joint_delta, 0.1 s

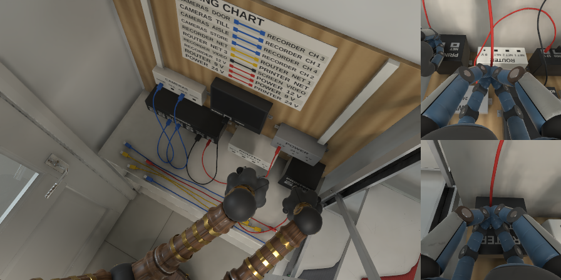R joints -13 20 32 90 0 -82 -69, 781 -354 79, 46 3 -89, 59 74 33, 0, tips 0 -8 179, 9 0 180, 0 9 179, -10 0 179. L joints -56 33 22 94 -29 -98 -19, 700 -163 251, 48 1 -88, -64 69 -34, 0, tips 0 8 179, 9 1 180, 0 -9 180, -11 0 180. Torso joints 530. Base. Camera 409 -166 1264, 33 17 -93, 48 -88 0

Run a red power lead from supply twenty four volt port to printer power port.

R501504499494500507499500t500531476i455501460m500455461r544499462 L500500500499500500500500t500484490i476500484m500525484r525501484 B500500500
